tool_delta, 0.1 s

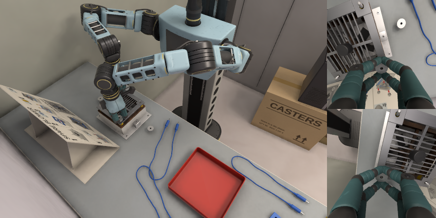R -221 695 687, 0 100 0, -42 0 -91, 0, tips 19 -1 129, 19 6 130, -19 2 128, -19 -5 131. L -203 696 515, 0 100 0, 55 0 -83, 0, tips 19 5 131, 19 -5 131, -19 -4 131, -19 6 130. Base. Camera 806, -3 78 62, 100 3 0

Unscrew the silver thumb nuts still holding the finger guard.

R500500501500500427501t499509495i500480488m500485491r500521487 L499501500501499427501t499484492i500523487m500522487r500480488 B500500500
